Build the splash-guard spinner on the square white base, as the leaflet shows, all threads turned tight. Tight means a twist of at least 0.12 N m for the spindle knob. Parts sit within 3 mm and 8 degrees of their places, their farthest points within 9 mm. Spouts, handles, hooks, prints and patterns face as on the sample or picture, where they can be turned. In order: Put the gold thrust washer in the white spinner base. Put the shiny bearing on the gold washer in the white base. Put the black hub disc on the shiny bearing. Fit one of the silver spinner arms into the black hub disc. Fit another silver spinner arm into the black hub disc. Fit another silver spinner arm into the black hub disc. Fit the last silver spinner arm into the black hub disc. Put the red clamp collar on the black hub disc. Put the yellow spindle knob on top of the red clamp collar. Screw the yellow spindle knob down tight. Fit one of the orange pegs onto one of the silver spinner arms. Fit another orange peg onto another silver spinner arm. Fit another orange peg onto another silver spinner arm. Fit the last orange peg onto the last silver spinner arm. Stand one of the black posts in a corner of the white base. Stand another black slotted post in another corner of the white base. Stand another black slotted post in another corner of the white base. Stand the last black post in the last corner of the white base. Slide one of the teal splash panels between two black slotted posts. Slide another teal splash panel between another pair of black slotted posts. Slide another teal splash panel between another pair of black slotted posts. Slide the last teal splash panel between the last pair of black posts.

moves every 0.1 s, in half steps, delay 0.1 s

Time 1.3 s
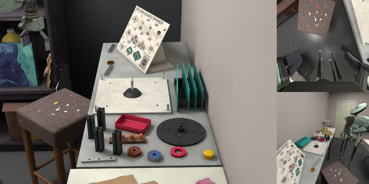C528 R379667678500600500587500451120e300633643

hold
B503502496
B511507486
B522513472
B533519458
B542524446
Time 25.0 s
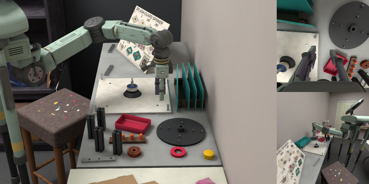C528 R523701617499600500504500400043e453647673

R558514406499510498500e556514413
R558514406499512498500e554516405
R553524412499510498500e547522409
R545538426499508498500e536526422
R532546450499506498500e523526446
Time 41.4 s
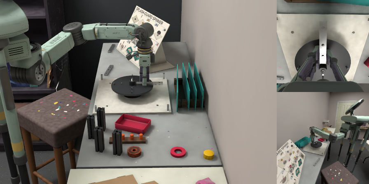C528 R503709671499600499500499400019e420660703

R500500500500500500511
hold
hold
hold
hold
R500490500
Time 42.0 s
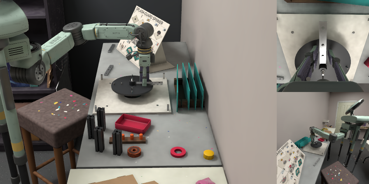C528 R503709671499600499500499400031e420660703

R500476500
R500460500e501472496
R500450500500500500504
R499454498
R499468498
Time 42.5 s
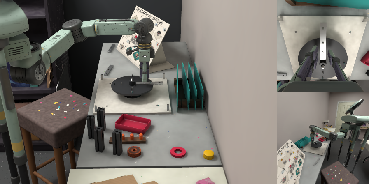C528 R503702671499600499500499400031e420656703

R500484500
hold
hold
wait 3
B500502500
B499508500
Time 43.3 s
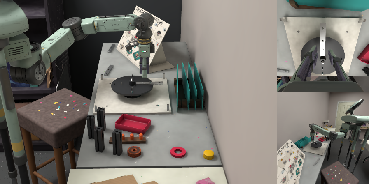C528 R503697671499600499500499400034e420654702

B499517500
B500526499
R499500502 B500533499
B500537499
B499538499
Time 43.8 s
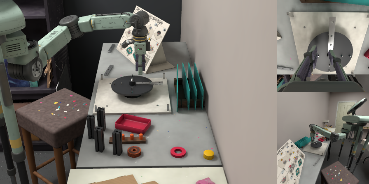C528 R496698682499600499500499400034e413654713

B499536498
B500531499
B500524499
B500515500
hold
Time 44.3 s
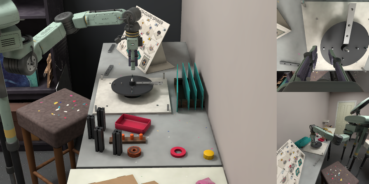C528 R489698695500600499500499400034e406654726

hold
hold
hold
hold
R496502516499494498500
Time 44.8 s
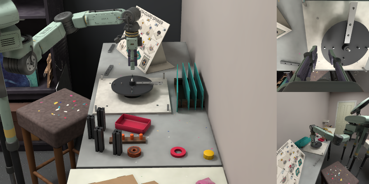C528 R489698694499600499500499400034e406654726

R490504534499488498500
R481506563501480496500
R476506583500474494500e446502522
R472508600500468494500
R472508605502464493500
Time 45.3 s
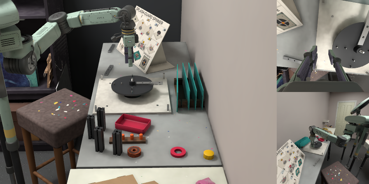C528 R484699711504600500518499402034e395655731

R470510607502464493500
R468508608502464493500e440504516
R469508609504464493500e445502512
R470508607504464493500e455506510
R470510607504464493500e463508508
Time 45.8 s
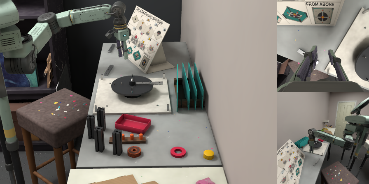C528 R476701736509600504546499411034e383657734

R469510609505464495500e464504505
R470510607507464494500e470504504
R470510607507464494500e474504503
R470510607507464494500e484504502
R469508609507464496500e490502501
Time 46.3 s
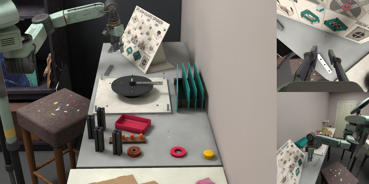C528 R467704767512599512574499433034e374659735

R470508607507464496500e496502499
R470508607509464496500e504504501
R470508607509466496500e513506501
R471508609509464496500e520500499
R470510607508464498500
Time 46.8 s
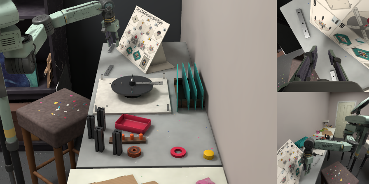C528 R460706792510597520590500457035e375660735

R470510607510464497500
R476524591508470498500
R483538569508476498500
R490546542506486500500
R498538517
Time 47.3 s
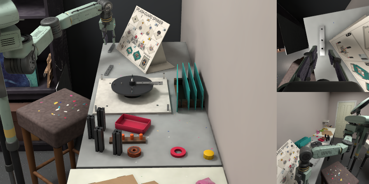C528 R452712815505596528599500483034e386663734

R503522503
R502508499500500500500
hold
hold
hold
hold
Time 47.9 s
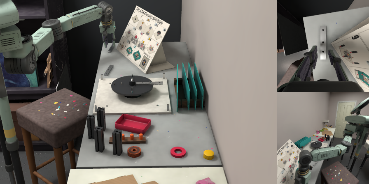C528 R452716816505596529599500484034e387665734

R500514500
R502530499
R502538499e494512502
R502530499500500500465
R500516500
R500508500
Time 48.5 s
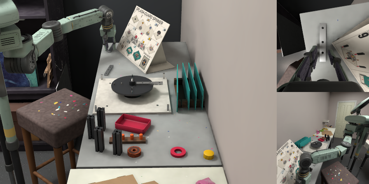C528 R453722816505596529599500483034e386668734

hold
hold
hold
hold
hold
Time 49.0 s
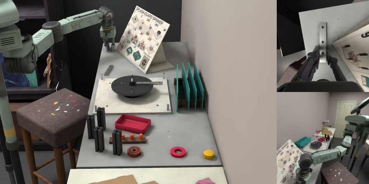C528 R453723816505596529599500483020e387668734

R500484500
R501464496
R506442476
R510432452500498500500
R518442425e460464504
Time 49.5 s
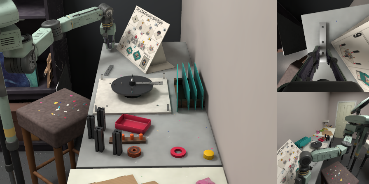C528 R453715813505596529599500484019e383664735

R523458405500496500500
R527476392
R529482389498496501500
R530486387498496501500e485486500
R529488389498496501500e496486499
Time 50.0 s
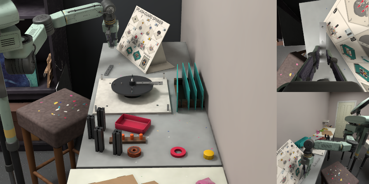C528 R459707791504595530599500486019e375660735

R527488390498496501500e501484498
R528488387498496499500e510486497
R528486387498496501500e515486496
R529486389498496501500e526488495
R531486389498496501500e531488494
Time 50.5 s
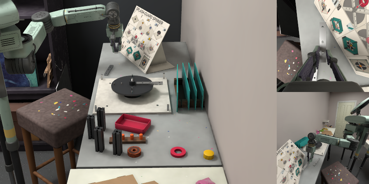C528 R467703760503595530600500490019e377655734

R529486391498496501500e535486493
R527486392498496501500e543488491
R528486387498496501500e546486488
R527488392500496500500e550484485
R529486391500496500500e553470480
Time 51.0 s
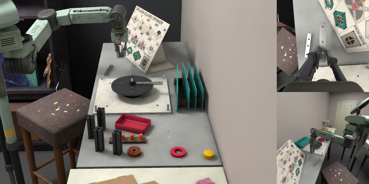C528 R474700734502596530600500494019e385652732

R527486392e551456474
R529486389498496501500e558462470
R527486392e560476470
R527486392498496501500e566484466
R527490392500496500500e567488464
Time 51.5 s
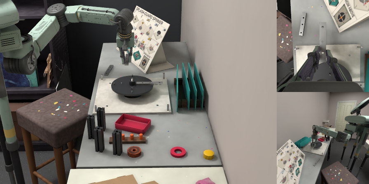C528 R482696706501596530600500497019e400644726

R527498396500496500500e567492462
R521522422e551504472
R511546456
R505546480
R500534494
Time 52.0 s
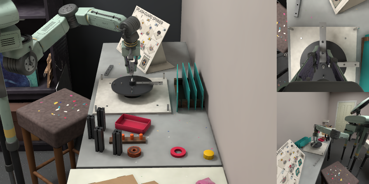C528 R488699684500595530600501500019e415644718

R500516500499500498500
hold
hold
hold
R502504499
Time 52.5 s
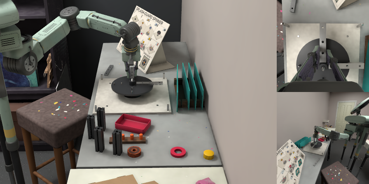C528 R488704683500596529600500500019e415646719

R502508499499500502500
R502512499
R500514500
R500514500
R500512500
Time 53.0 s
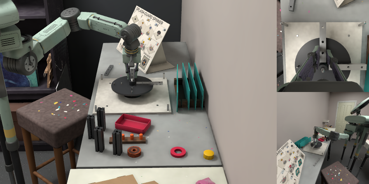C528 R488706683499596529600501500019e416648719

R500506500
hold
hold
R500500500500500500511
hold
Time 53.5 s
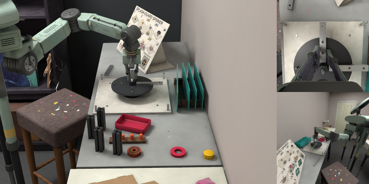C528 R488708683499596529600501500019e416648719

hold
hold
R500498500
R500484500
R499468504e490480501
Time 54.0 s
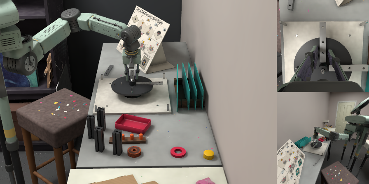C528 R488707683499596529600501500030e416648719

R488452524498502499500e473476509
R475450548494504500504e447482526
R463472574490506501500e426502542
R455502588488508501500e415516547
R451518596488508501500e409528547
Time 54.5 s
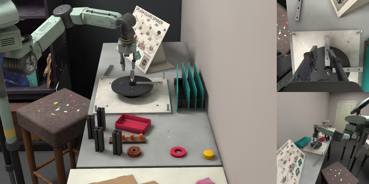C528 R482698694501597524600500496034e406645723

R451520598488508501500e411530540
R452520595488508501500e415532532
R451522598488508501500e420528525
R449522598486510502500
R451520598486510504500
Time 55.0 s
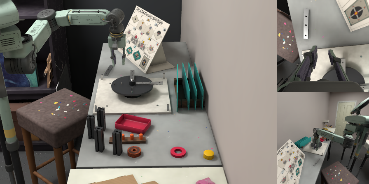C528 R469704719502599512599500488034e383653733

R451520598488508503500
R454522593490508503500e450524507
R458534583490508503500e458526505
R466546567492506502500e472524503
R478550543
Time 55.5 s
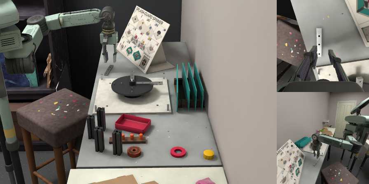C528 R457711742500600501598500481034e369661736

R492540517
R499524502500500500500
hold
hold
hold
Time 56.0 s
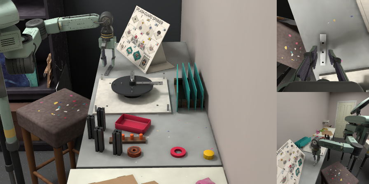C528 R455718746500600500598500480034e366665736

hold
hold
hold
R501498498
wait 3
R501516502
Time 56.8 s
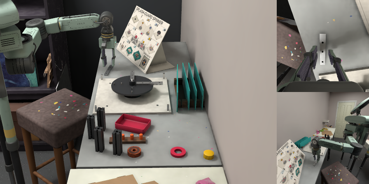C528 R455717746500600500598500480034e366665736

R501530502
R500536500
R498530499500500500466
R498518501
R500508500
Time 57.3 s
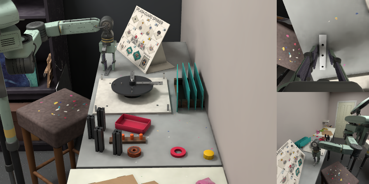C528 R455724746500600500598500480033e366669736

hold
hold
hold
hold
hold
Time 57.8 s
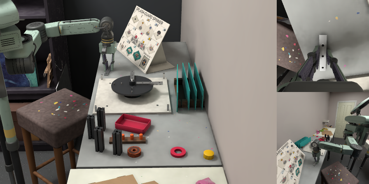C528 R455725746500600500598500480020e366669736

R500484500
R501466498e502480499
R503450487500504500500e504468499
R504444476500508500500
R507448463500518500500
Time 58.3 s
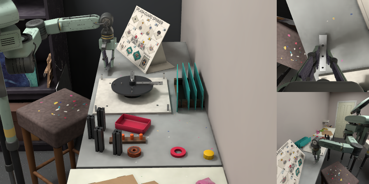C528 R456716743500600500597500478019e366664736

R509456454500530500500
R510468442500536500500
R511474433500536500500e516484498
R512478427500538500500
R512482429499536502500
